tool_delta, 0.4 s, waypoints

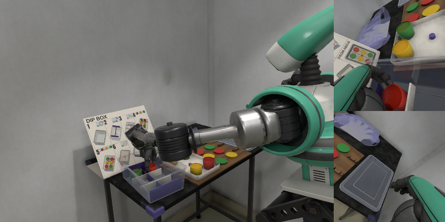R 560 342 1238, 0 100 1, -66 -1 75, 96, tips 15 -12 123, 21 106 124, 4 106 125, -13 107 122, -28 104 102. L -104 503 992, 0 100 -1, -26 -1 -97, 47, tips 15 -16 124, 24 -79 125, 6 -78 125, -10 -42 56, -22 -42 51. Base. Camera 1341, -1 24 97, 100 5 0

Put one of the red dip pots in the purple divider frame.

R500500500t500500500i500500500m500500500r500500500l500500500 L500500499500500500505t500503500i500498500m500498500r500500501l501501501 B500500500
